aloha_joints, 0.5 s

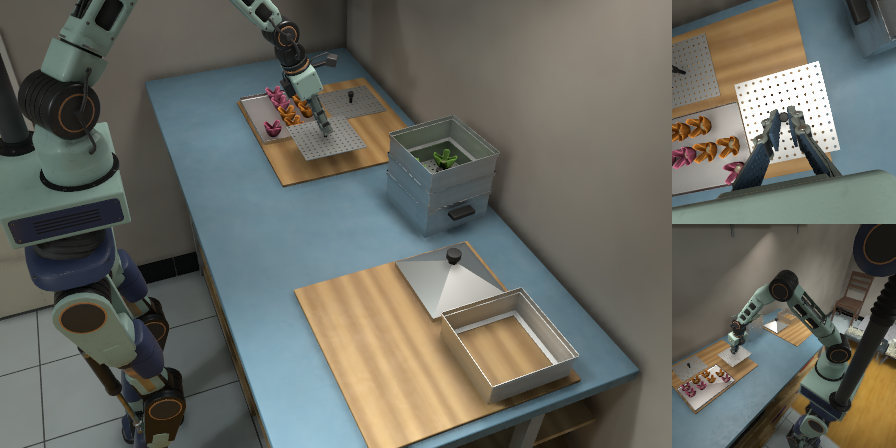R joints -31 41 -16 103 11 18 10, 603 156 958, 36 0 -93, 0 -100 0, 15. Torso joints 446. Base. Camera 118 -1148 1822, 28 71 -65, 93 -37 0
[-0.535, 0.715, -0.282, 1.790, 0.197, 0.312, 0.170, 0.11, 0.446, 0.000, 0.000, 0.000]

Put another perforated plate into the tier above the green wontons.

[-0.351, 0.579, -0.249, 1.653, 0.165, 0.563, 0.010, 0.00, 0.446, 0.000, 0.000, 0.000]
